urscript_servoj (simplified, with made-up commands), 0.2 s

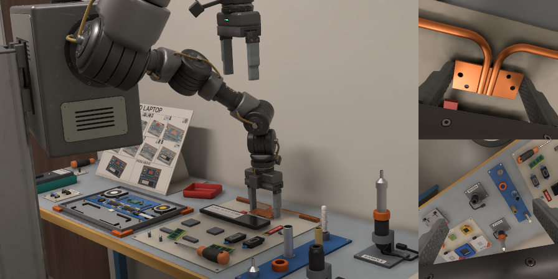R joints 152 12 -126 129 -38 37 -156, 369 -114 1291, 0 0 -100, 0 100 0, 110. L joints 74 14 -128 43 -48 17 -29, 615 289 820, 0 0 -100, 34 -94 0, 83. Torso joints 881. Base. Camera -189 -1300 1457, 37 90 -23, 92 -39 -6
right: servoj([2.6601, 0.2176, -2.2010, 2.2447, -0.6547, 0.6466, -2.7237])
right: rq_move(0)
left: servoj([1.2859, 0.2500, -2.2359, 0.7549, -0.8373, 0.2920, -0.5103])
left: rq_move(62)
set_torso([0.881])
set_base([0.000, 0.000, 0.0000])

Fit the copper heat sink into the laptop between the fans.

right: servoj([2.6607, 0.2177, -2.2003, 2.2460, -0.6543, 0.6460, -2.7223])
left: servoj([1.3166, 0.2799, -2.2175, 0.8299, -0.8504, 0.2516, -0.4933])
left: rq_move(76)
set_base([0.000, 0.000, 0.0001])
